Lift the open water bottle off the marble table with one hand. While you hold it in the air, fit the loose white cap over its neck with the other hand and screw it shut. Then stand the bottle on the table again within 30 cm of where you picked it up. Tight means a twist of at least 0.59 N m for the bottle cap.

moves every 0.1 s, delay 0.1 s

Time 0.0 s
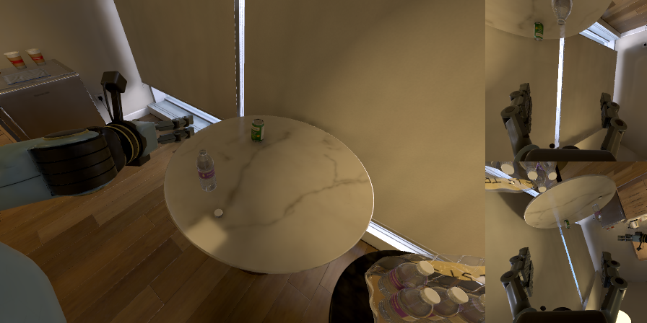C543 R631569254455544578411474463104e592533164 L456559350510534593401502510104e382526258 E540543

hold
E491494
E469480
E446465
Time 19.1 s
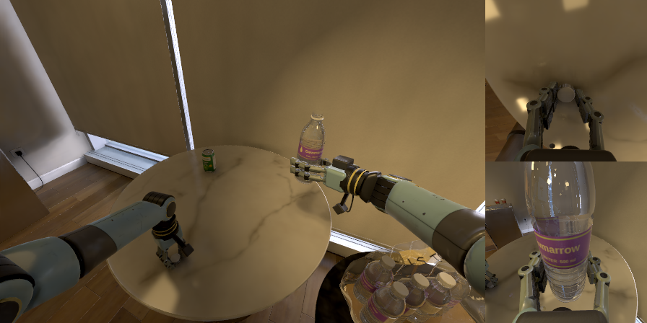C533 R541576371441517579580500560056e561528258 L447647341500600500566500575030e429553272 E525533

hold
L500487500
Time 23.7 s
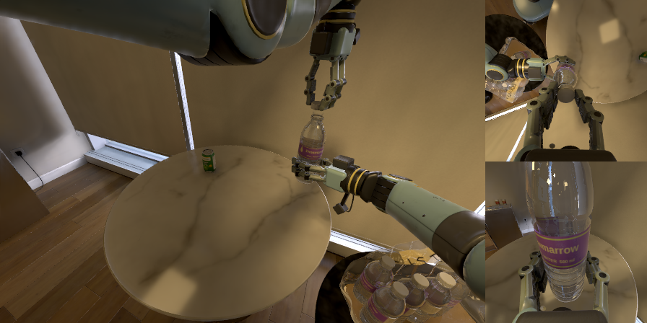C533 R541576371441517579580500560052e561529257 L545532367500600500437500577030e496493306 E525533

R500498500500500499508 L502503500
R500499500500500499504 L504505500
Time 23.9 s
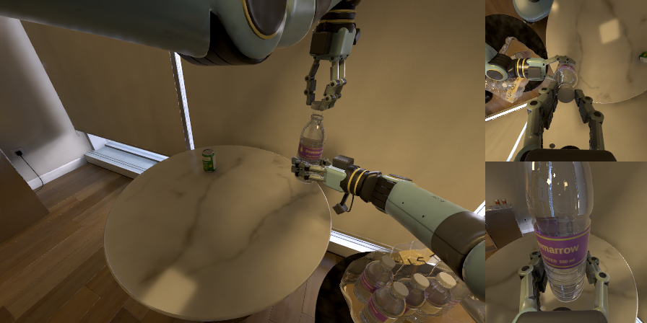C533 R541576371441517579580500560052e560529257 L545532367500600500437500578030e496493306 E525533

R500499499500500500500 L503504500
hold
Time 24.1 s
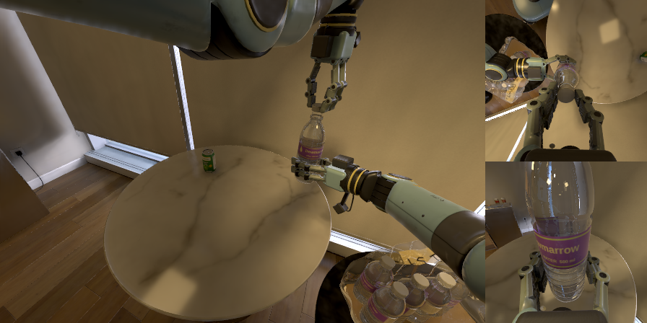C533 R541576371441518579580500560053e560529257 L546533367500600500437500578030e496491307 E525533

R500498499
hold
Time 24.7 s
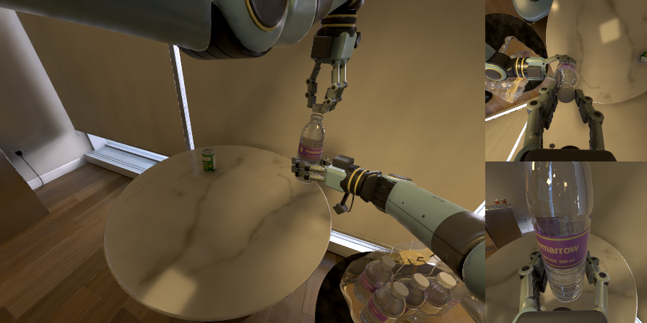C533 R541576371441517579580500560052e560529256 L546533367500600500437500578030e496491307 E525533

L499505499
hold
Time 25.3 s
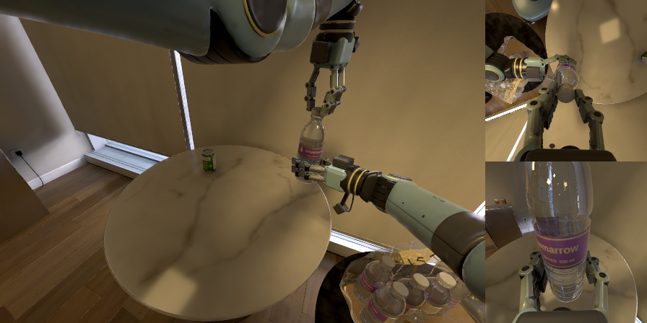C533 R541576371441517579580500560052e560529257 L546536367500600500437500578030e496492307 E525533

L500501499500525500500
L500500498500541499500
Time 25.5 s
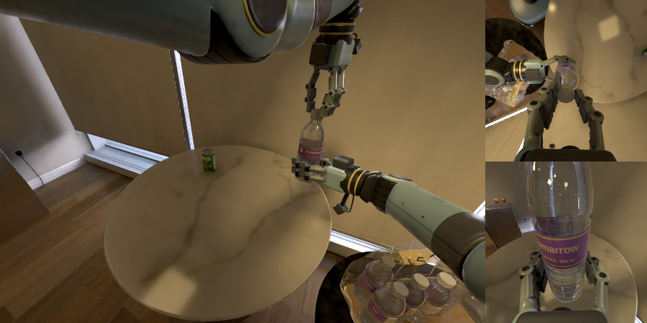C533 R541576371441518579580500560052e560529256 L546536367500600500445500584030e496492306 E525533

L500500498500552499500
L499501498499557499500
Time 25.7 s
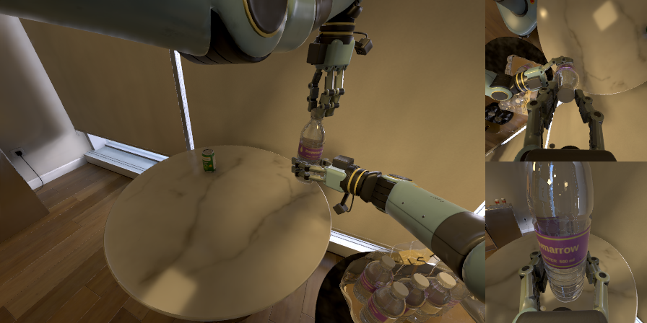C533 R541576371441517579580500560052e560529256 L546536367500600501473499596030e496492306 E525533

L499501499499558500500
L499501499499559499500
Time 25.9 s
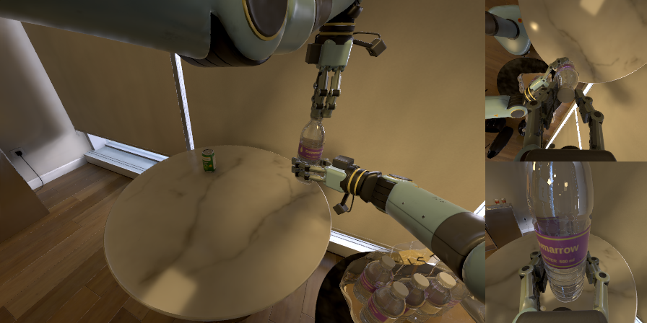C533 R541576371441518579580500560052e560529256 L546536367500600500512500599030e496493306 E525533

L500500498499559499500
L499500498499559500500
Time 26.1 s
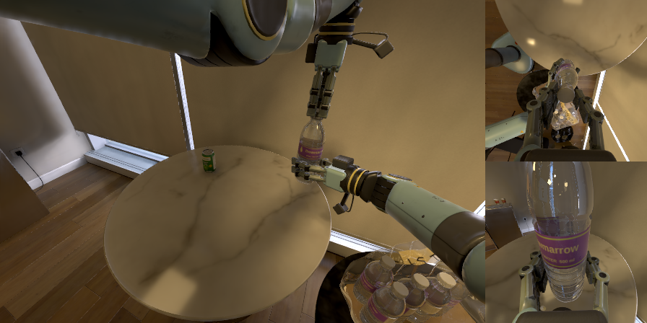C533 R541576371441518579580500560052e560529256 L546536367500600501550499587030e496493306 E525533

L499500498499559500500
L499501498499559500500
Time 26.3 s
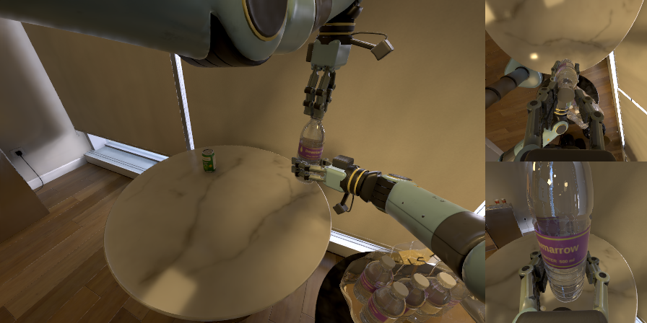C533 R541576371441518579580500560052e560529257 L546536367500600501580499560030e496493306 E525533

L499501498499558500500
L499500498499558500500
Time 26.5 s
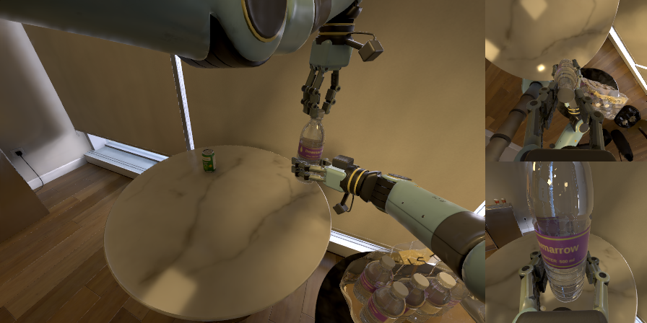C533 R541576371441518579580500560052e560529257 L546536367500600501597499523030e496493306 E525533

L499500498499558500500
L499500498499558500500
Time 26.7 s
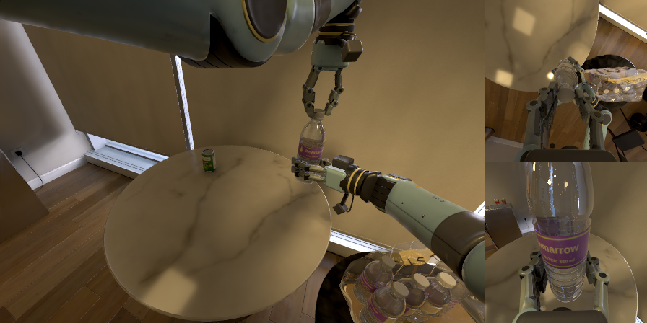C533 R541576371441518579580500560052e560529257 L546536367501600501599499483030e496493306 E525533

L499500498499558500500
L499500499500559500500
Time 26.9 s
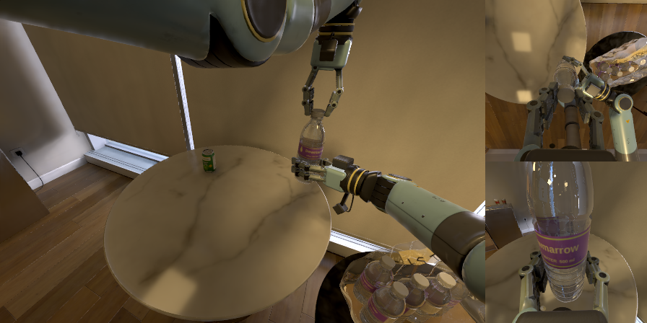C533 R541576371441518579580500560052e560529257 L546536367501600500584499446030e496493306 E525533

L499500499500559500500
L499500498500558501500
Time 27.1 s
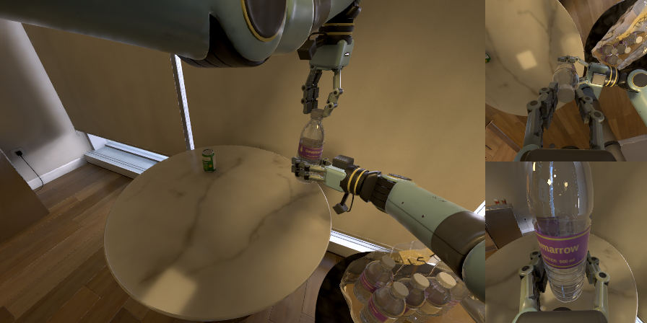C533 R541576371441518579580501560052e560529257 L546536367501600500556500417030e496493306 E525533

L499500498500558501500
L499500498500558500500
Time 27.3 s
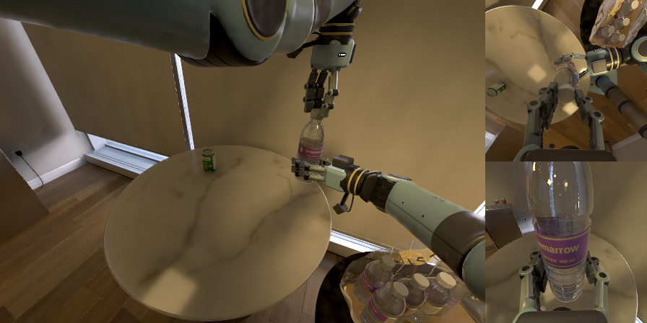C533 R541576371441517579580500560052e560529257 L546536367500600500519500402030e496493306 E525533

L499500499500558500500
L499500499500558500500
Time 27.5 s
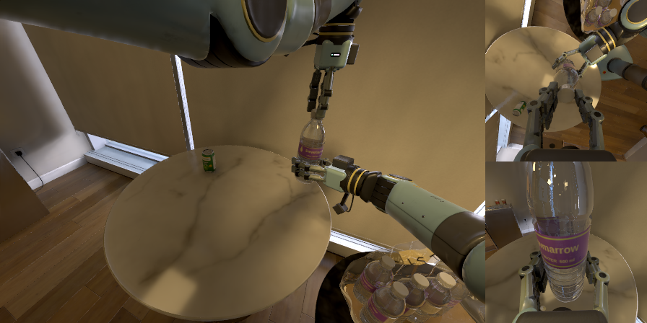C533 R541576371441517579580500560052e560529257 L546536367501600500479500402030e496493306 E525533

L499500499500555500500
L499500499500537500500
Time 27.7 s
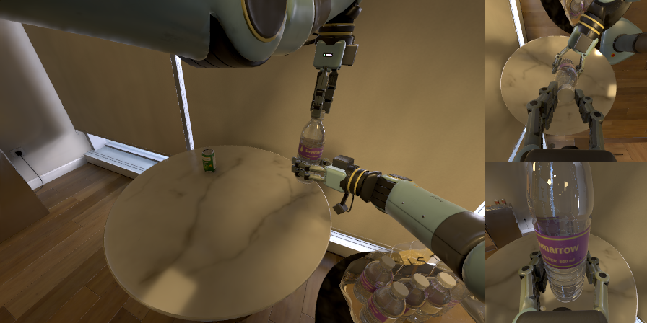C533 R541576371442517579581500559052e560529256 L546536367501600500443501418030e496493306 E525533

hold
hold
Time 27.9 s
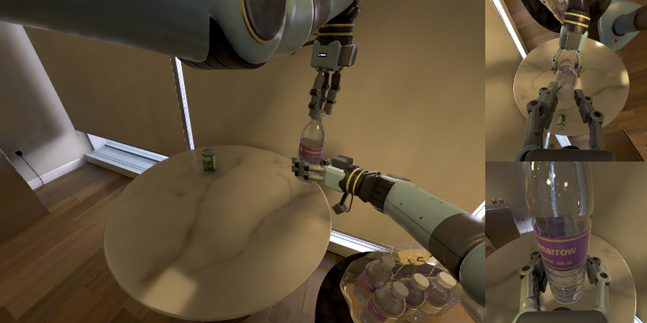C533 R541576371443518580581500558049e560530256 L546537367501600500427501431030e496494306 E525533

L499499499500502501500
hold
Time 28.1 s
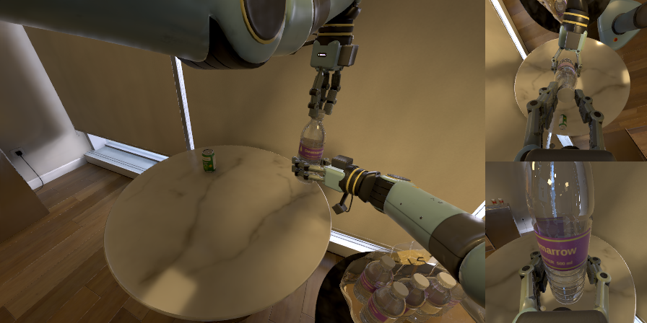C533 R541576371443518580581500558049e560530256 L546537367501600500427501431030e496494306 E525533

hold
L499499499500507501500
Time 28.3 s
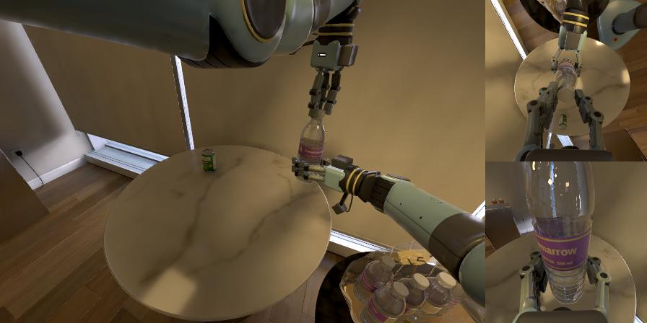C533 R541576371443518580581500558049e560530256 L546537367501600500427501432030e496493306 E525533

L499499499500511501500
L499499499500510501500
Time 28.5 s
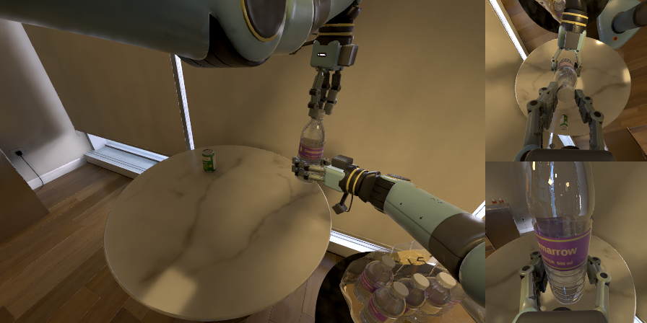C533 R541576372443518580581500558049e560530256 L546537367501600500425501434030e496493306 E525533

hold
L499499498500504501500
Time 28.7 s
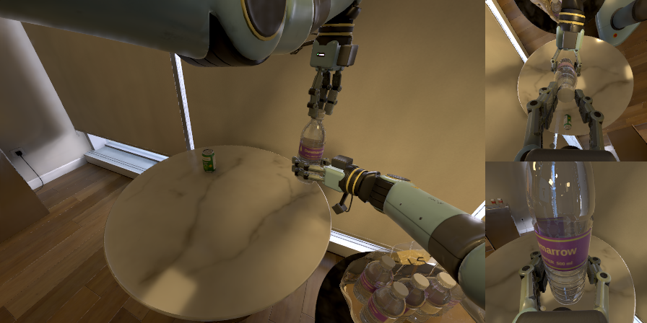C533 R541576372443518580582500558049e559530256 L546537367501600500422501438030e496493306 E525533

hold
hold
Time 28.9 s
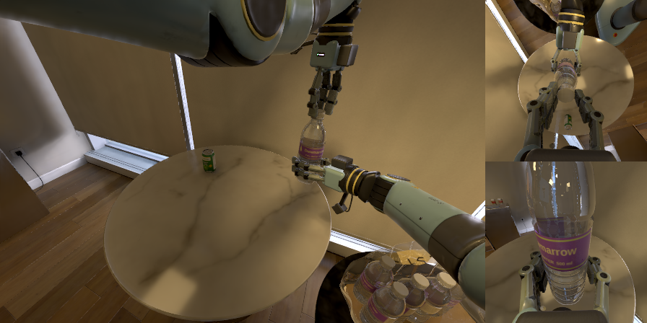C533 R541576372443517580582500558049e559530256 L546537367501600500422501438030e496493306 E525533

R500498497500497500540
R500498497500497500540
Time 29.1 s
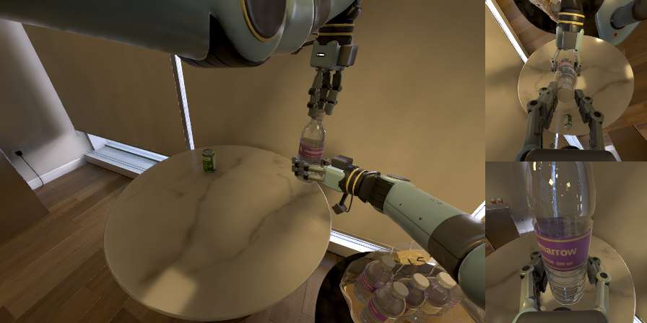C533 R541576371443517580582500558049e559530256 L546537367501600500421501438030e496493306 E525533

R500499497500498500540
hold
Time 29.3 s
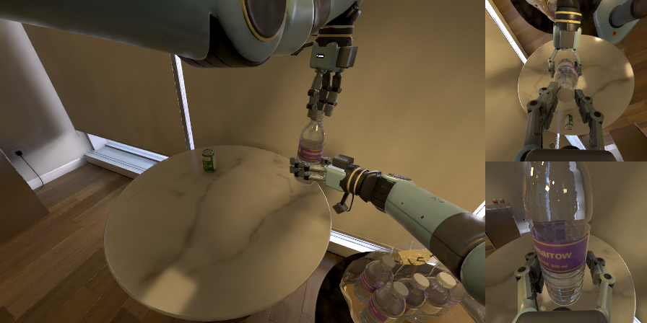C533 R541576371442517580581499559073e560530256 L546537367500600500420500440030e496493306 E525533

hold
R499499499
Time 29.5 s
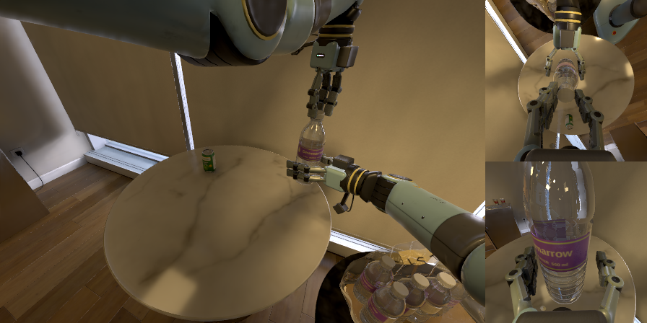C533 R541576371442517579581499559099e560530256 L546537367500600500420500440030e496493306 E525533

hold
hold
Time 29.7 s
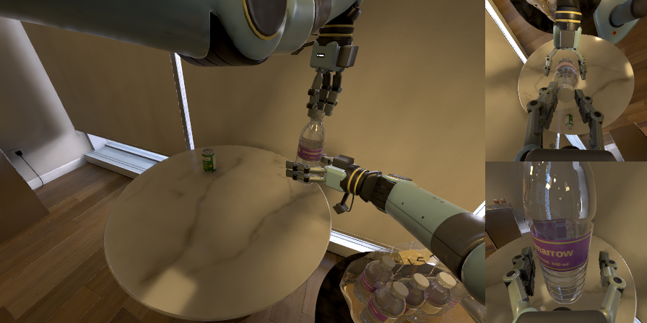C533 R541576371441517579580500559099e560530256 L546537367500600500420500440030e496493306 E525533

R503500494500499500505
R510499485
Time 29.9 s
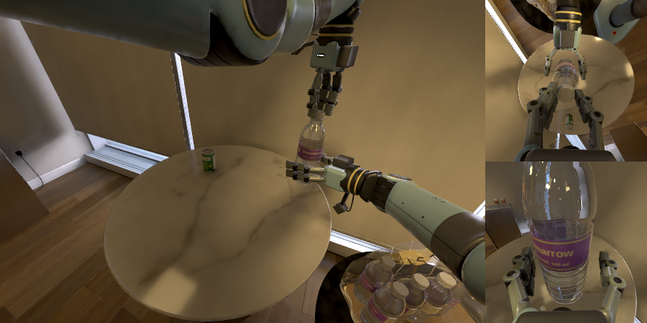C533 R541576371441517579580500560099e560529256 L546537367500600500420500440030e496493306 E525533

R519500472 L495501500
R525499462 L487506501500499500500
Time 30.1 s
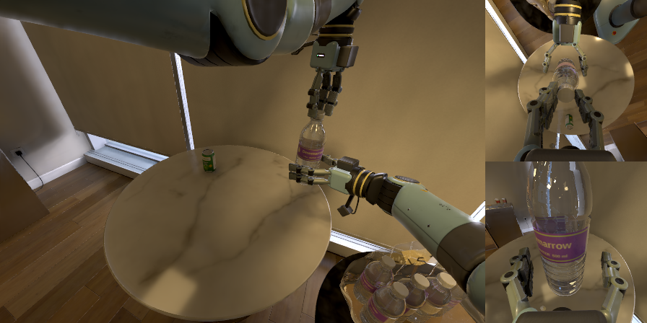C533 R544576368441518579580500560104e560532253 L546537367500600500420500440030e496493306 E525533

R529499457 L475513503500497500500
R529499457 L465519505500496500500
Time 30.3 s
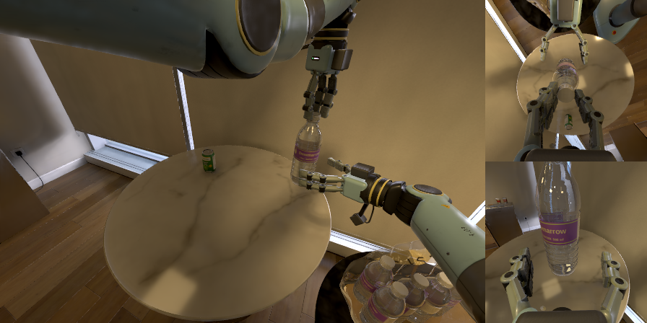C533 R549576360441518579580500560104e559540245 L543539368500600500421500439030e495496306 E525533

R526499462 L457523507500496500500
R520499470 L454525507500496500500
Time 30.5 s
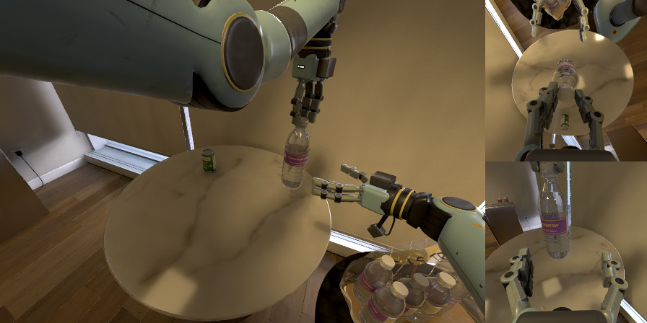C533 R556576352441518579580500560104e561546236 L535544369500600500422500437030e491503306 E525533

R513498480 L452526506500496501500
L451528505500496501500
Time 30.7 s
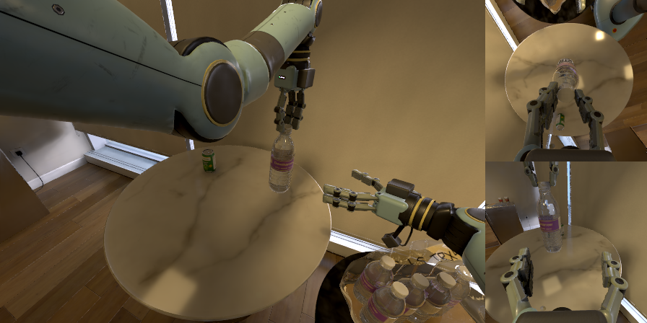C533 R560576346441518579580500560104e562549230 L526549371501600500424501435030e486511305 E525533

L451527503500496501500
L450526502500495500500
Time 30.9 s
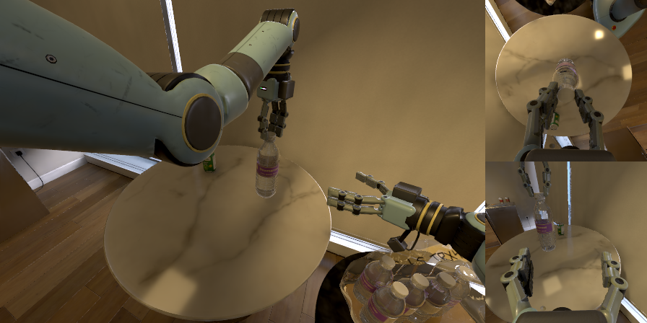C533 R560576345441518579580500560104e563549228 L516555372500600500426500433030e480518305 E525533

L450524498500495500500
R500499499 L449523495500496500500
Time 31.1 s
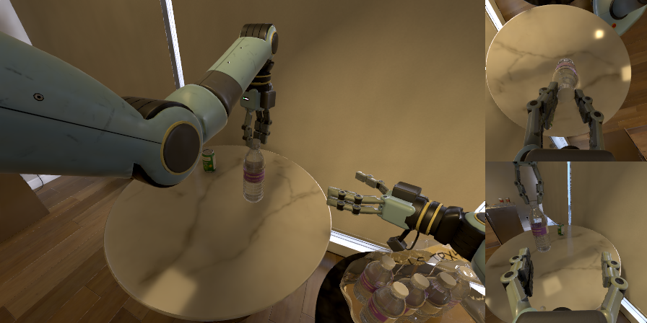C533 R560576345441517579580500560104e563549228 L506561372501600500428501430030e474524303 E525533

L449522492500496501500
L449522490500496501500
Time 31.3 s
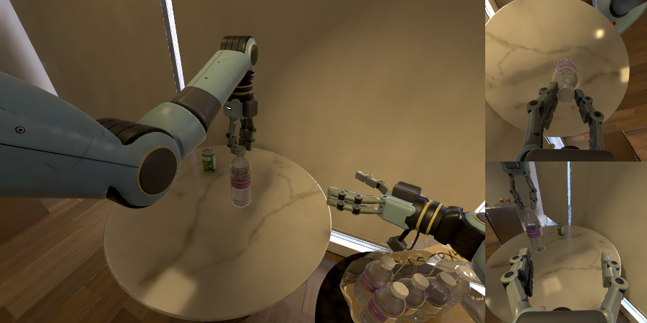C533 R560576345441517579580500560104e563549228 L496566371501600500430501428030e466531302 E525533

L449521488499496501500
L449520486499496500500
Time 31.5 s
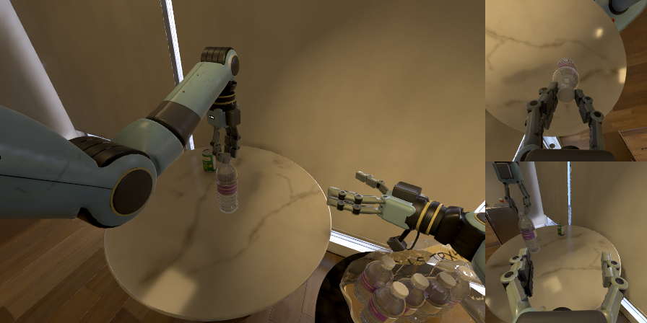C533 R560576345441517579580500560104e563549228 L486570369500600501432501426030e458536299 E525533

L449518485500496500500
L449518483500496500500
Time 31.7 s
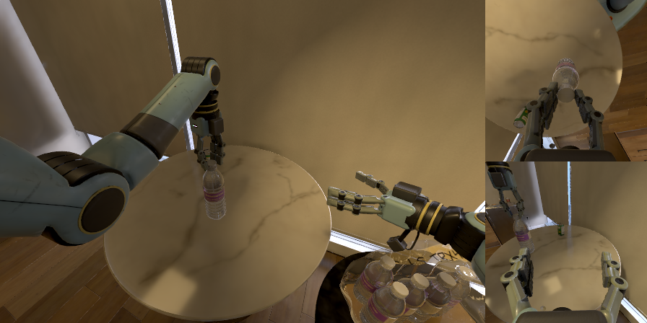C533 R560576345441517579580500560104e563549228 L476575366501600500435501424030e449540296 E525533

L449517482500496501500
L450518482499496501500
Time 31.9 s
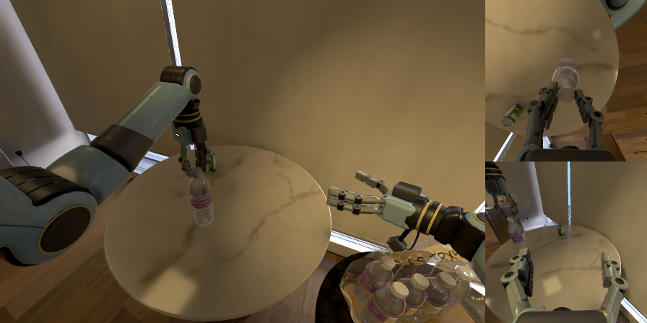C533 R560576345441517579580500560104e563549228 L465579363501600500437501423030e438543293 E525533

L452517483500497501500
L455517485500497500500
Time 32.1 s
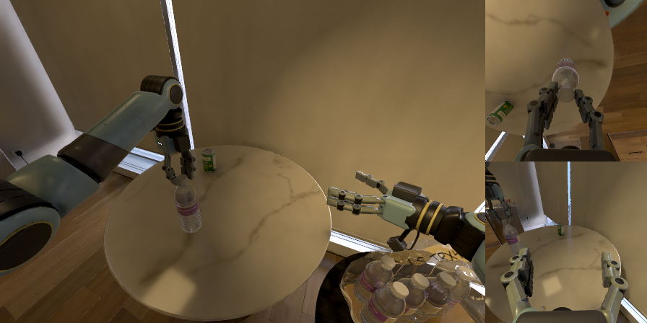C533 R561576345441517579580500560104e563549228 L455583360500600500439500421030e428545289 E525533

L461518487
L468520491499498501500
